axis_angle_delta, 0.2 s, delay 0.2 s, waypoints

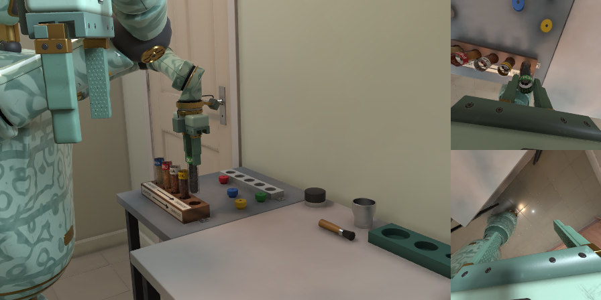R 346 -454 1192, 0 0 -100, 0 -100 0, 110. L 416 234 957, 0 0 -100, 50 -87 0, 30. Base. Camera 466 -880 1261, 3 97 -25, 100 -4 -3

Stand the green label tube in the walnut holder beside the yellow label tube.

right position: 0.1 0.1 0.0; rotation: -0.18 -0.98 0.10 0.2
left position: -0.1 -0.3 -1.0; rotation: -0.66 0.74 0.09 0.8; gripper: 2.4
base: 0.0 0.0 0.0
